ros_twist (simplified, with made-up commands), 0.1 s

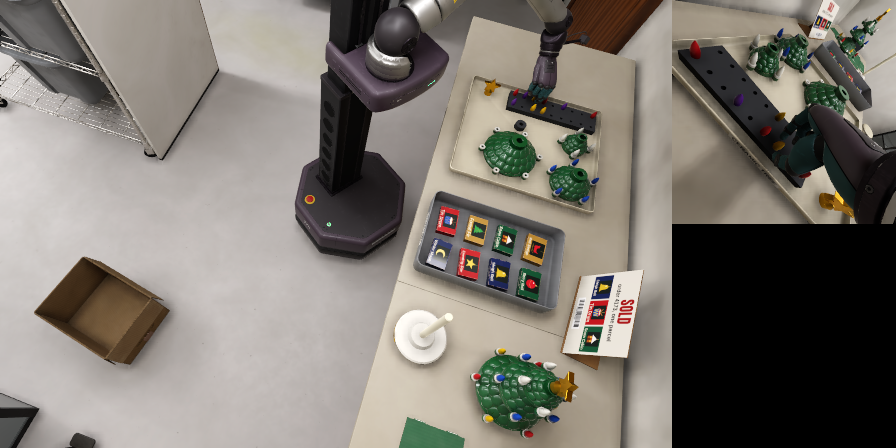R 305 509 884, 0 0 -100, 80 -60 0, 12, tips 15 28 124, 15 66 126, 6 44 74, -10 40 66, -21 39 59. Base. Camera 666 -672 1953, -31 28 -91, 58 81 5

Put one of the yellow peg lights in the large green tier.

twist: {linear: {x: 0.008, y: -0.008, z: -0.018}, angular: {x: 0.00, y: 0.00, z: 0.00}}
gripper: {position: 0.007}
thumb: {thumb_x: -0.003, thumb_y: 0.046, thumb_z: 0.000}
index: {index_x: 0.007, index_y: -0.052, index_z: 0.007}
middle: {middle_x: 0.000, middle_y: 0.000, middle_z: 0.000}
ring: {ring_x: 0.000, ring_y: 0.000, ring_z: 0.000}
little: {little_x: 0.000, little_y: 0.000, little_z: 0.000}
cmd_vel: {linear: {x: 0.000, y: 0.000}, angular: {z: 0.00}}
